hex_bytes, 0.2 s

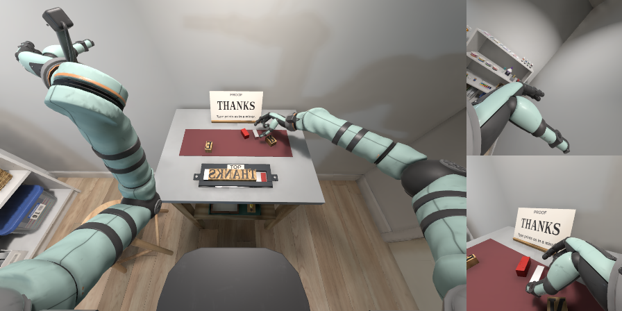R 103 458 435, -74 65 -17, -22 1 98, 34, tips 13 7 104, 13 71 106, 6 36 62. L -334 131 342, -21 3 98, 98 0 21, 81, tips 13 10 103, 18 -89 104, 3 -89 105. Base. Head 0 45. Camera 501, 0 83 56, 100 0 0

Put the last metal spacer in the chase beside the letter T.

7C58108718178057EF929800800800800800800800800800800800800800800800000800800800800800800800800800800800800800800
